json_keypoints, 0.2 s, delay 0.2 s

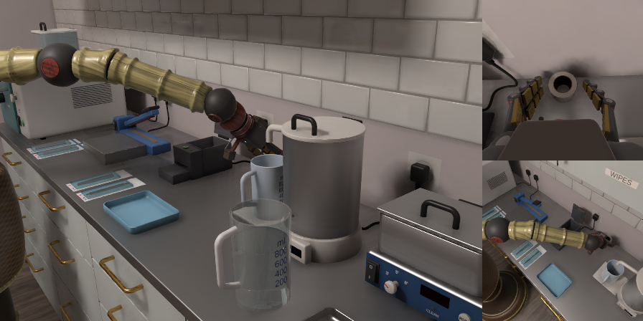R 156 -967 59, 50 -50 -71, -70 -71 1, 90. Camera -1098 -1046 519, 93 14 -34, 14 -99 -4
{"arm": {"points": [95.8, -907.5, 144.2, 194.6, -928.1, 58.9, 117.0, -1006.7, 59.6]}}

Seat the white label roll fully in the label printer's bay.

{"arm": {"points": [100.1, -911.0, 128.0, 193.8, -937.7, 43.0, 125.5, -1005.9, 43.8]}}
